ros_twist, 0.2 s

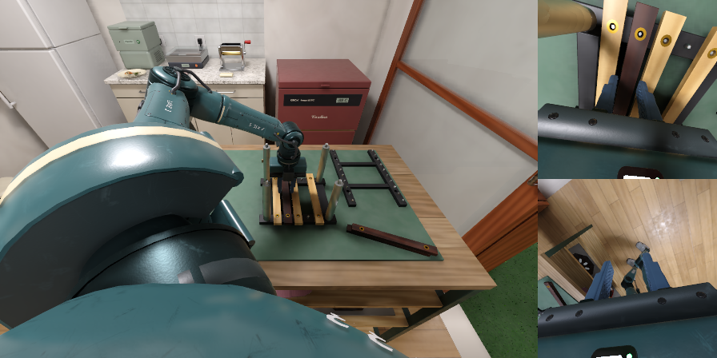R 388 -391 322, 0 1 -100, -73 -68 0, 46. L 396 464 52, 0 0 -100, 84 -54 0, 30. Base. Head 57 43. Camera 74 70 569, 40 62 -68, 84 -54 0

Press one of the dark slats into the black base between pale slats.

right_twist: {linear: {x: 0.000, y: 0.000, z: 0.000}, angular: {x: 0.00, y: 0.00, z: 0.00}}
right_gripper: {position: 0.046}
left_twist: {linear: {x: -0.006, y: -0.011, z: 0.003}, angular: {x: 0.00, y: 0.00, z: 0.00}}
left_gripper: {position: 0.038}
cmd_vel: {linear: {x: 0.000, y: 0.000}, angular: {z: 0.00}}
head: {pan: 0.00, tilt: 0.00}
